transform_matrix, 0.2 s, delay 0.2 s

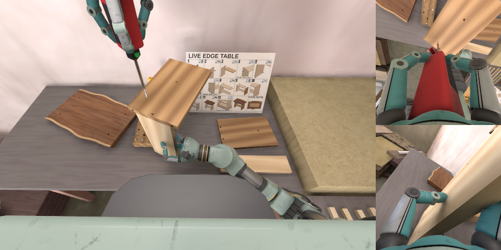R 354 111 1022, 18 98 -2, 98 -18 8, 98, tips 0 10 125, 66 48 143, -67 42 143. L 415 123 1370, 1 -1 -100, 69 -72 2, 40, tips 0 25 145, 24 -15 146, -26 -16 146. Base. Head 1 55. Camera 99 1 1522, 57 1 -82, 1 -100 0
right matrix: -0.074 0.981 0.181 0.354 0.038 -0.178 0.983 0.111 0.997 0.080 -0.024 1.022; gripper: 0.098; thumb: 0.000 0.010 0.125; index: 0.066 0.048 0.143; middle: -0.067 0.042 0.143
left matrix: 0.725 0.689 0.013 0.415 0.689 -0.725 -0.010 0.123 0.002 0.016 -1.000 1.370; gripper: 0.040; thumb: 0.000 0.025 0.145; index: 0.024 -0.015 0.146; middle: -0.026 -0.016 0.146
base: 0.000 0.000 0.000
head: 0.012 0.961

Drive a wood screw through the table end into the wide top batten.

right matrix: -0.089 0.979 0.186 0.353 0.037 -0.184 0.982 0.111 0.995 0.094 -0.020 1.021; gripper: 0.097; thumb: 0.000 0.020 0.114; index: 0.067 0.035 0.145; middle: -0.065 0.036 0.145
left matrix: 0.863 0.506 0.006 0.383 0.506 -0.862 -0.016 0.104 -0.002 0.017 -1.000 1.371; gripper: 0.025; thumb: 0.000 0.002 0.134; index: -0.023 0.001 0.112; middle: 0.021 0.002 0.110
